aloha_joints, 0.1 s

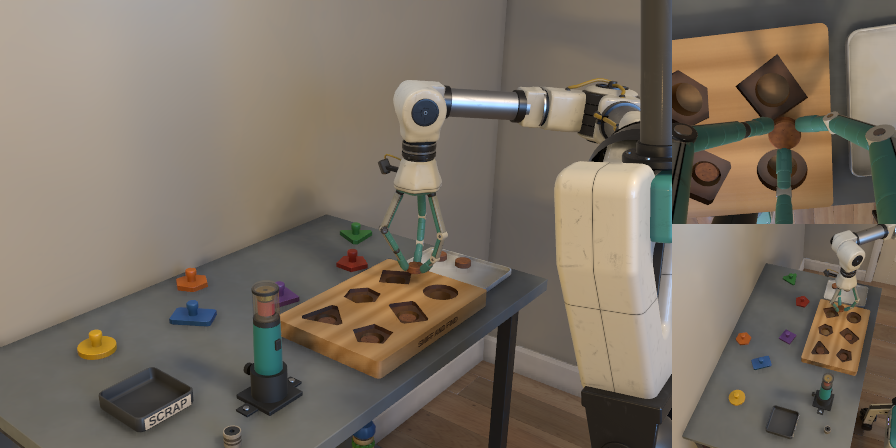R joints 88 64 -78 109 -93 95 -7, 488 -267 847, 0 0 -100, -63 -78 0, 24, tips 0 -17 199, 16 10 199, -17 10 199. Torso joints 249. Base. Camera -184 850 1425, 57 -74 -36, -80 -61 0
[1.543, 1.117, -1.361, 1.898, -1.618, 1.656, -0.117, 0.14, 0.000, -0.017, 0.199, 0.016, 0.010, 0.199, -0.017, 0.010, 0.199, 0.249, 0.000, 0.000, 0.000]

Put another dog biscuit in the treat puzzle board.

[1.558, 0.957, -1.369, 1.840, -1.632, 1.665, -0.043, 0.06, 0.000, -0.007, 0.196, 0.003, 0.002, 0.195, -0.004, 0.002, 0.195, 0.249, 0.000, 0.000, 0.000]
